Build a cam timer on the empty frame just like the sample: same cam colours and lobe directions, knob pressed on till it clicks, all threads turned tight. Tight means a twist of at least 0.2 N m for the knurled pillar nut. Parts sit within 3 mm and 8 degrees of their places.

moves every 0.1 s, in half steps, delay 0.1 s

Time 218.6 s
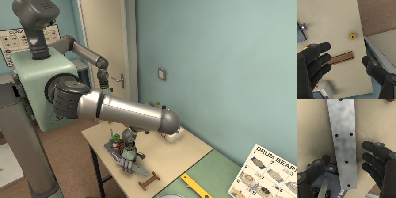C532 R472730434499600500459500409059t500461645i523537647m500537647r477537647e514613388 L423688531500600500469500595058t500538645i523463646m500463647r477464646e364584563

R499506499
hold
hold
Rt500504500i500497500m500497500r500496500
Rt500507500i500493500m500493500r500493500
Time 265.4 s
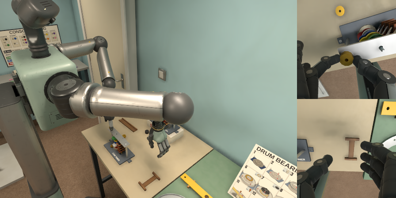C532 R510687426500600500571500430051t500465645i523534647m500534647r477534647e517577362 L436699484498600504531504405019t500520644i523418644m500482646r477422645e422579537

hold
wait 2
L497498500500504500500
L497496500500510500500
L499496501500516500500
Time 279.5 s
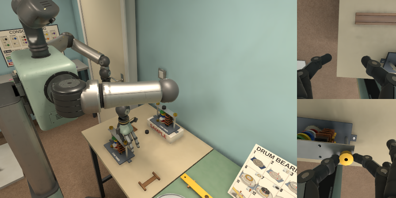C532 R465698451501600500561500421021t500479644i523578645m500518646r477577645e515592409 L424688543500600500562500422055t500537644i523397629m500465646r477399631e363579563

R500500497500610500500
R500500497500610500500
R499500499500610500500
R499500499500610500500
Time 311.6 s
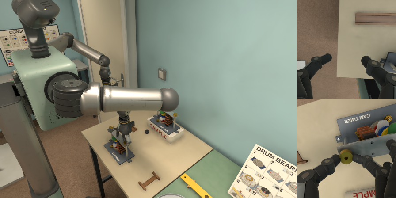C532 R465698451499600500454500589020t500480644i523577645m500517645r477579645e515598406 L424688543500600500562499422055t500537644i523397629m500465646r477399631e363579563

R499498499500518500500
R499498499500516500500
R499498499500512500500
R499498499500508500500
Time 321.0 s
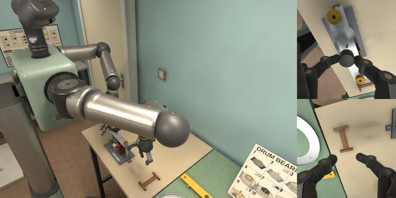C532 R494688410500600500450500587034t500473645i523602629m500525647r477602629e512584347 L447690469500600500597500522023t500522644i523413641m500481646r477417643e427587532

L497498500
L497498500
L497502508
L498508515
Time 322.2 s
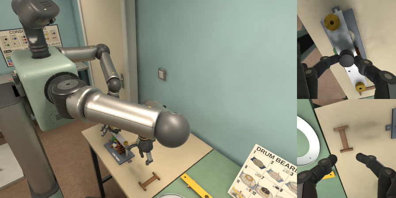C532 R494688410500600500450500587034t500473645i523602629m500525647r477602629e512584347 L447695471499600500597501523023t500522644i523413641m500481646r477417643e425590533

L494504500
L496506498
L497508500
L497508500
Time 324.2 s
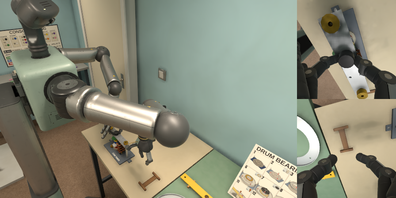C532 R494688410500600500450500587034t500473645i523602629m500525647r477602629e512584347 L447700471499600500597501523022t500521644i523413641m500481646r477417643e425593532

L497514500
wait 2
L497506500
L497500500
L497496500
L496492498
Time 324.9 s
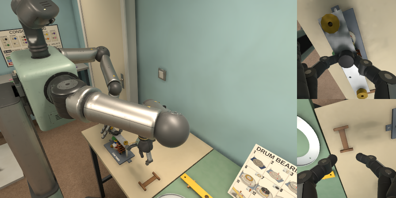C532 R494688410500600500450500587034t500473645i523602629m500525647r477602629e512584347 L447699471499600500597501523022t500521644i523413641m500481646r477417643e425593532

L496492498501500499500
hold
hold
L497492500t500481492m500531485r500496497
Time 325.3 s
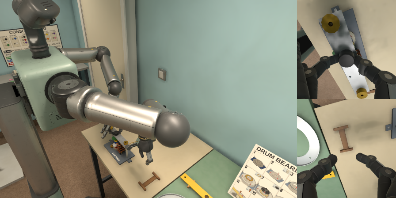C532 R494688410500600500450500587034t500473645i523602629m500525647r477602629e512584347 L447699471499600500597501523023t500521644i523413641m500481646r477417643e425593532

L497490500t500493498m500511497r500498499
Lt500501500m500500501r500499500
L497488500m500500499
L497486500m500500499
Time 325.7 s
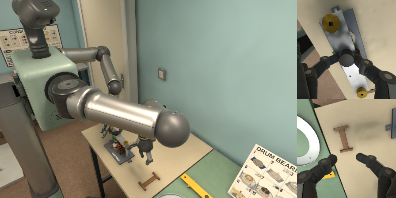C532 R494688410500600500450500587034t500473645i523602629m500525647r477602629e512584347 L447698471499600500597501523026t500523645i523413641m500479647r477416643e425592532

L497486500t500500499m500500499
L497484500t500503500i500497498m500497500r500497498
L497482500t500506500i500493495m500494500r500492495
L496488501i500489492r500487491
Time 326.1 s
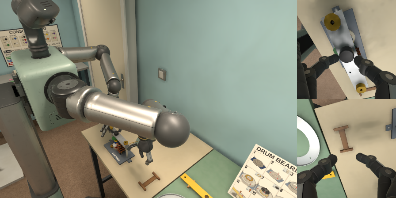C532 R494688410500600500450500587034t500473645i523602629m500525647r477602629e512584347 L447695471499600500597501523029t500524644i523412640m500477646r477415642e425590533

Lt500504501i500489492r500487491
Lr500491492
Li500495496m500499500r500493494
Lr500496497
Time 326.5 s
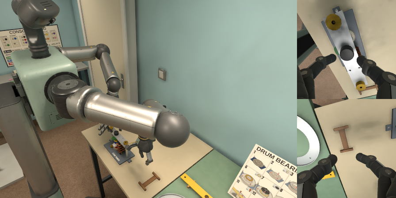C532 R494688410500600500450500587034t500473645i523602629m500525647r477602629e512584347 L446694471499600500597501523038t500529645i523402633m500473646r477403634e425590533

Li500496497
L499500499r500496496
Lr500497497
hold
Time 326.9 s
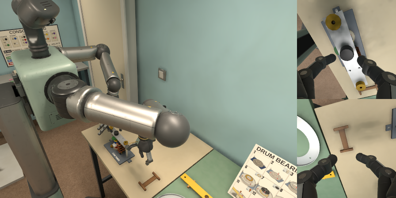C532 R494688410500600500450500587034t500473645i523602629m500525647r477602629e512584347 L447694471499600500597501523039t500529645i523399630m500473646r477399631e425590533

Li500498498
hold
hold
L482488519
L466476542
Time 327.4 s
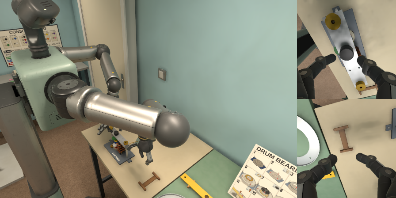C532 R494688410500600500450500587034t500473645i523602629m500525647r477602629e512584347 L446693472499600500597501523039t500529645i523399631m500473646r477397629e424589534

L446470566
L433472583e419466572
L422474593e399464574
L420476596
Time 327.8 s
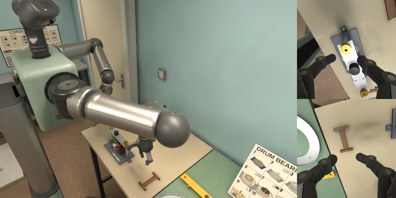C532 R494688410500600500450500587034t500473645i523602629m500525647r477602629e512584347 L432687489500600500597500523039t500529645i523399631m500473646r477397629e407582549

L418476600
L418478600
L418478600e343478539
L421480597501500501500e342482523
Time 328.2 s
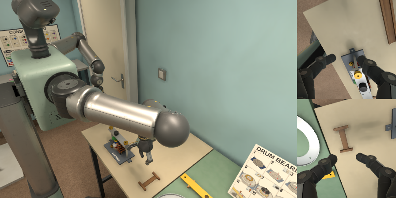C532 R494688410500600500450500587034t500473645i523602629m500525647r477602629e512584347 L415682511500600500597500523039t500529645i523399631m500473646r477397629e373577562

L427482589e354490507
L436486575
L452492557
L467498538
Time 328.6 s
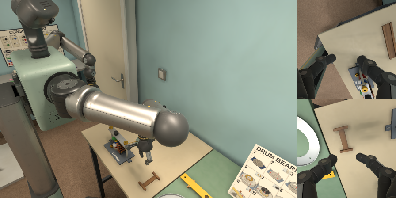C532 R493687410500600500450500587034t500473645i523602629m500525647r477602629e512584347 L402679528500600500597500523039t500529645i523399631m500473646r477397629e344577561

L484502518
L494500505
hold
hold
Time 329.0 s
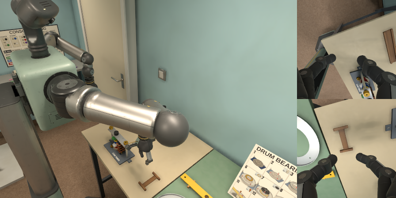C532 R494688410500600500450500587034t500473645i523602629m500525647r477602629e512584347 L400680531499600500597501523039t500529645i523399631m500473646r477397629e341577560

hold
hold
L499498499
L500498497
hold
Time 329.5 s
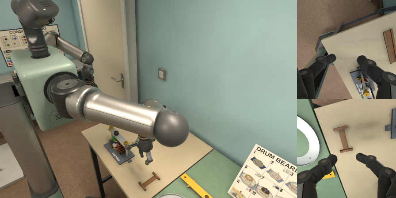C532 R494688410500600500450500587034t500473645i523602629m500525647r477602629e512584347 L400679530499600500597501523039t500529645i523399631m500473646r477397629e341577561

hold
hold
hold
hold
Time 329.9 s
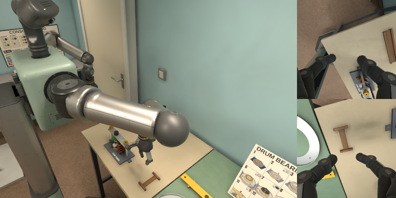C532 R494688410500600500450500587034t500473645i523602629m500525647r477602629e512584347 L400679530499600500597501523039t500529645i523399631m500473646r477397629e341577561

hold
hold
hold
hold
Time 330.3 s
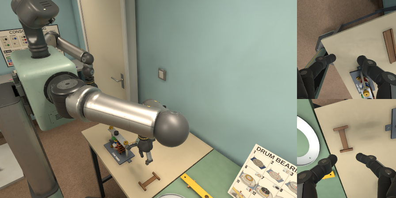C532 R494688410500600500450500587034t500473645i523602629m500525647r477602629e512584347 L400680530499600500597501523039t500529645i523399631m500473646r477397629e341577561

done
